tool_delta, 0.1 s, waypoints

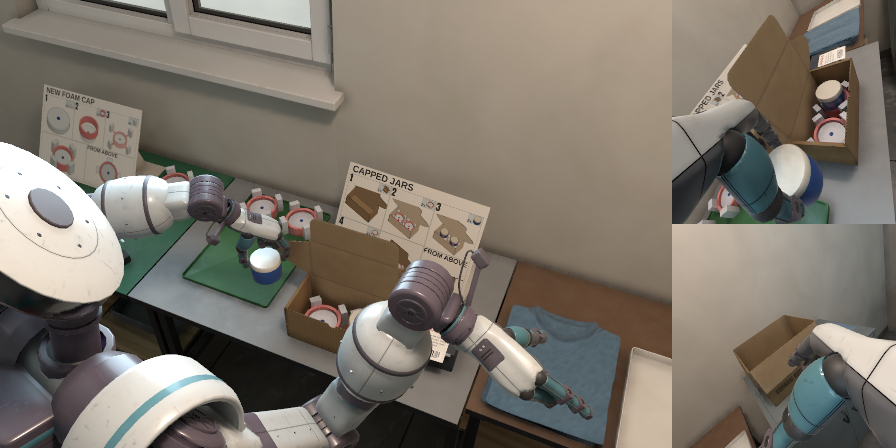R 325 845 564, 79 58 19, 23 0 -97, 83, tips 21 -14 152, 22 125 154, 8 54 93. L -209 1165 1132, -2 100 7, -97 -1 -23, 50, tips 22 -10 153, 21 -104 155, 9 -56 79. Base. Camera 1376, -2 68 73, 100 2 0

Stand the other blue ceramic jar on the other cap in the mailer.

R501500500500500500501t500500500i500504498m500500500 L568422493502499493485t501481499i502517499m500500500 B500500500
